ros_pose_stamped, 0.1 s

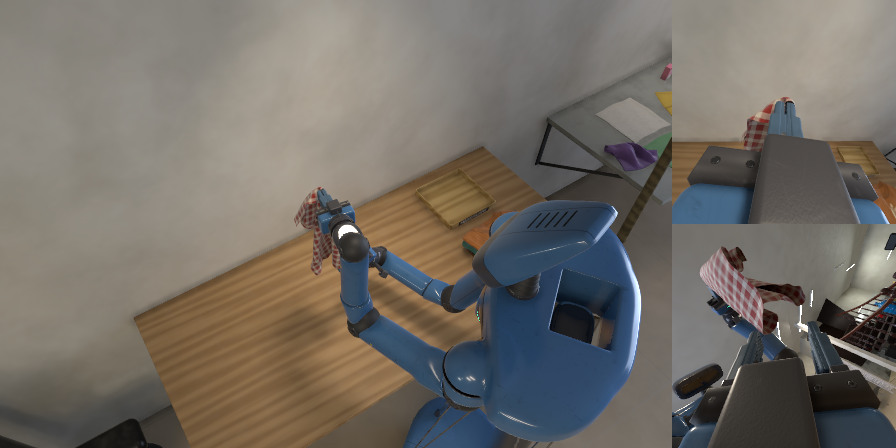R 568 -163 1185, 26 72 64, 47 48 -74, 61. L 597 -80 1581, 71 -69 -13, -69 -72 0, 2. Base. Camera 94 866 2741, 28 -58 -77, -91 -41 -3
right_pose: {position: {x: 0.5684, y: -0.1634, z: 1.1854}, orientation: {x: -0.425, y: 0.016, z: -0.278, w: 0.861}}
right_gripper: {position: 0.0609}
left_pose: {position: {x: 0.5973, y: -0.0804, z: 1.5812}, orientation: {x: 0.699, y: -0.280, z: 0.610, w: 0.247}}
left_gripper: {position: 0.0018}
base: {forward: 0.0000, left: 0.0000, turn_left: 0.000}

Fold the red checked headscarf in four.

right_pose: {position: {x: 0.5763, y: -0.1600, z: 1.2024}, orientation: {x: -0.425, y: 0.007, z: -0.257, w: 0.868}}
left_pose: {position: {x: 0.5972, y: -0.0804, z: 1.5813}, orientation: {x: 0.699, y: -0.280, z: 0.610, w: 0.247}}
left_gripper: {position: 0.0000}
base: {forward: -0.0001, left: 0.0000, turn_left: 0.000}
